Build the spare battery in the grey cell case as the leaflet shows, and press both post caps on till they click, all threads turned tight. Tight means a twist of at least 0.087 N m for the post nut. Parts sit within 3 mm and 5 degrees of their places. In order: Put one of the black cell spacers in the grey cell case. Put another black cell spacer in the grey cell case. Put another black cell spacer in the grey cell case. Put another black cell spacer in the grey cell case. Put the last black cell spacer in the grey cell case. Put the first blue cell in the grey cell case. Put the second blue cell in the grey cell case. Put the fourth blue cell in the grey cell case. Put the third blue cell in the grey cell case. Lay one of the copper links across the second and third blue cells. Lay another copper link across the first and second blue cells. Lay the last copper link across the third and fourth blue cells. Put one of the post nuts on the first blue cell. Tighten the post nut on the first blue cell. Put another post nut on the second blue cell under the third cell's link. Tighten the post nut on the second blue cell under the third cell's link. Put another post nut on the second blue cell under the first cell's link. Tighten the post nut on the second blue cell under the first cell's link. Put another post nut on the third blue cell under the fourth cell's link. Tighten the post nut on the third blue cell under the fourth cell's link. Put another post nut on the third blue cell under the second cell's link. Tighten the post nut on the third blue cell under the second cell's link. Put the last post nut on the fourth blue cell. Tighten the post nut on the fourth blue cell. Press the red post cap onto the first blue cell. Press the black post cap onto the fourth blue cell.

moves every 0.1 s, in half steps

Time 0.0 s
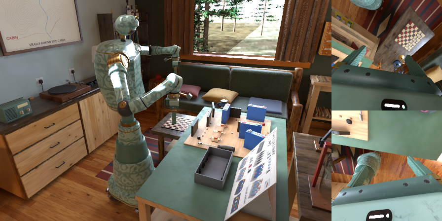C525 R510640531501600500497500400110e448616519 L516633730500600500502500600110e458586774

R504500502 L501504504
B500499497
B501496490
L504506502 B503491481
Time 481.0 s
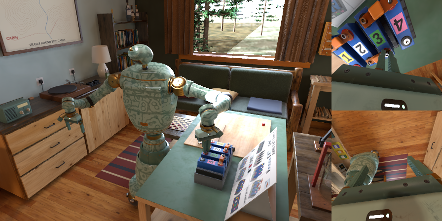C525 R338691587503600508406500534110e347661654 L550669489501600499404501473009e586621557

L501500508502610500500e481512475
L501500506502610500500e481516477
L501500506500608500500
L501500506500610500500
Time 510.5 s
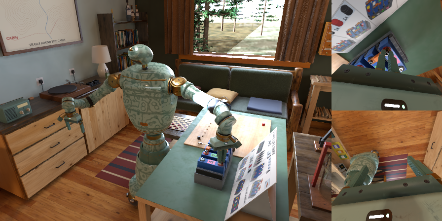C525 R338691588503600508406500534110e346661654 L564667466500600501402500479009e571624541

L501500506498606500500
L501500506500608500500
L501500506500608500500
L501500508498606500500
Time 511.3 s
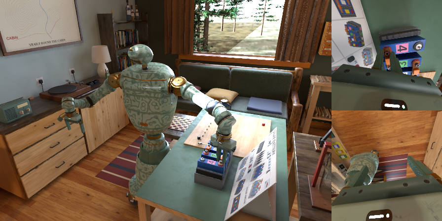C525 R338691588503600508406500534110e346661654 L564667466501600501431500573012e569627540

hold
hold
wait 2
L501494508
L501488508500492502500
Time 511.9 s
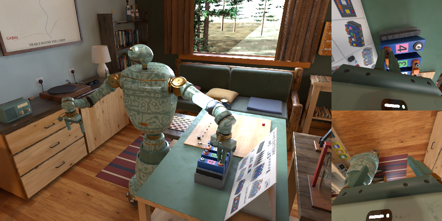C525 R338691588503600508406500534110e346661654 L564666466501600501431500572013e569627540

L499490508500456502500
L499496508500418500503
L499498508500398500500
L499500506500392500500
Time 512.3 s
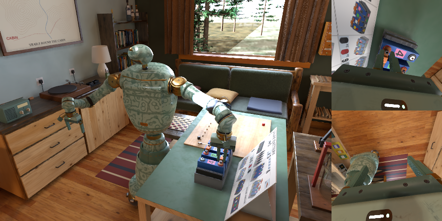C525 R338691588503600508406500534110e346661654 L564665466500600501403500522016e570625540

L499500506500392500500
L499500506500392500500
L499502508500394500500
L499502508500392500500
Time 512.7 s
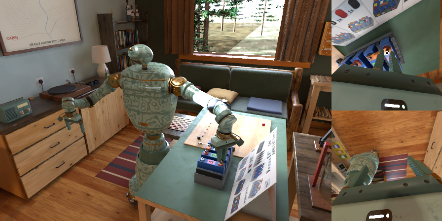C525 R338691588503600508406500534110e346661654 L564665466500600501415500447016e570624540

L499500506500394500500
L499500506500394500500
L499500506500392500500
L499500506498392502500
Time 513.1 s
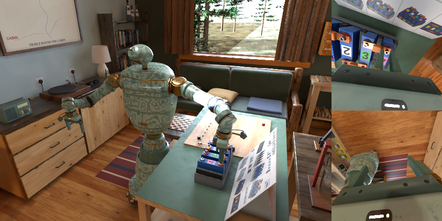C525 R338691588503600508406500534110e346661654 L564665466499600501477500403016e571622541

L499500506500394502500
L501502506500394500500e476490481
L499502506502394500500
L499500506500392500500
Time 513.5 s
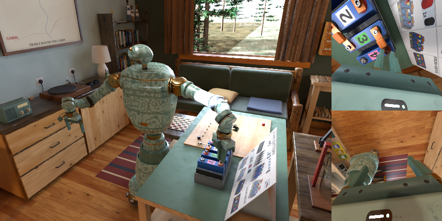C525 R338691588503600508406500534110e346661654 L564665466499600500551500414016e572620542

L499500506500392500500
L501500506500392500500
L499500506500392502500
L499502506500400502500
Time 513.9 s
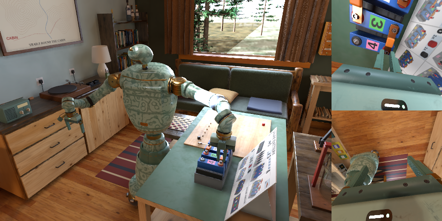C525 R338691588503600508406500534110e346661654 L564665466500600499597500475016e573619542

L499510506500430500500
L501516506500466500500
L499512506500488500500
hold
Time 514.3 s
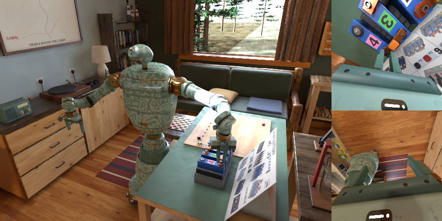C525 R338691588503600508406500534110e346661654 L564667466500600500600500499016e573619542

hold
L501500506500500502484
hold
hold
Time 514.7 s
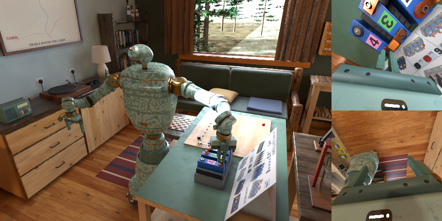C525 R338691588503600508406500534110e346661654 L564667466499600500600501499010e573619542

L499502504
L499502504498506500500
L499502506498544500500
L499502506498584500500
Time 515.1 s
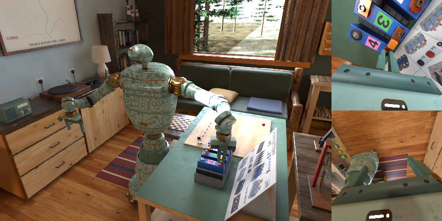C525 R338691588503600508406500534110e346661654 L564667466499600499598500478009e573619542

L499502506500604500500
L499502506498608500500
L499502506498608500500
L499502506498608500500
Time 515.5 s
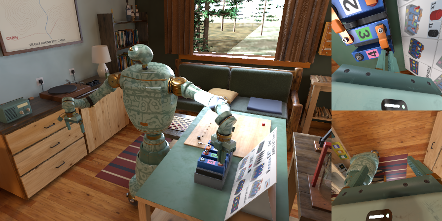C525 R338691588503600508406500534110e346661654 L564667466499600500554501416009e572621542

L499502506498608500500e469504474
L499502506498608500500
L501502506498608500500
L501502506498608500500
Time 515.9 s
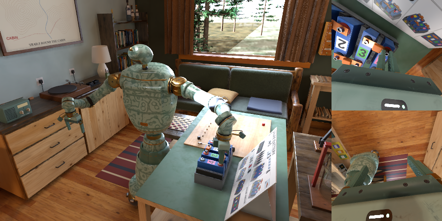C525 R338691588503600508406500534110e346661654 L564667466499600501479500402009e572622541

L501502506498606500500
L501500506498608500500
L501500506498610500500
L501500506498608500500
